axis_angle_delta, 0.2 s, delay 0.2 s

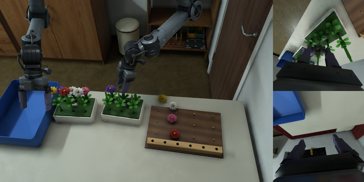R 450 -219 1042, 57 0 -82, 0 100 0, 94. L 226 89 938, 18 -28 -94, 84 54 0, 46. Base. Camera 964 294 1787, -64 -12 -76, -12 99 -5

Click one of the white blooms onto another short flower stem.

right position: 0.0 0.0 0.0
left position: 0.1 0.1 -1.9; gripper: 3.5
